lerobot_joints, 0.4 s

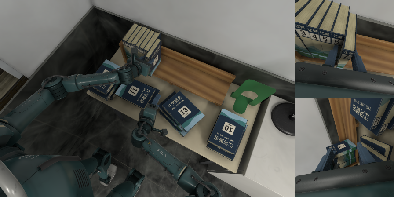R joints 56 40 -90 119 -12 -71 0, 517 -98 934, 92 12 -37, -37 -4 -93, 62. L joints 64 13 -73 72 10 -60 -111, 695 48 952, 86 -1 -52, 0 -100 1, 35. Torso joints 417. Base. Camera 265 -249 1695, 30 24 -92, 49 -87 -7
{"right_j1.pos": 56.4, "right_j2.pos": 40.3, "right_j3.pos": -89.8, "right_j4.pos": 118.5, "right_j5.pos": -12.1, "right_j6.pos": -71.4, "right_j7.pos": -0.2, "right_grip.pos": 56, "left_j1.pos": 63.9, "left_j2.pos": 13.5, "left_j3.pos": -73.3, "left_j4.pos": 71.8, "left_j5.pos": 10.2, "left_j6.pos": -60.4, "left_j7.pos": -111.3, "left_grip.pos": 32, "t1.pos": 417.5, "forward.pos": 0.0, "left.pos": 0.0, "turn_left.pos": 0.0}

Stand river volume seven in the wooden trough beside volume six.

{"right_j1.pos": 56.5, "right_j2.pos": 40.3, "right_j3.pos": -89.8, "right_j4.pos": 118.5, "right_j5.pos": -12.1, "right_j6.pos": -71.3, "right_j7.pos": -0.2, "right_grip.pos": 56, "left_j1.pos": 61.5, "left_j2.pos": 16.3, "left_j3.pos": -73.9, "left_j4.pos": 83.0, "left_j5.pos": 7.7, "left_j6.pos": -68.0, "left_j7.pos": -108.2, "left_grip.pos": 32, "t1.pos": 417.5, "forward.pos": 0.0, "left.pos": 0.0, "turn_left.pos": 0.0}
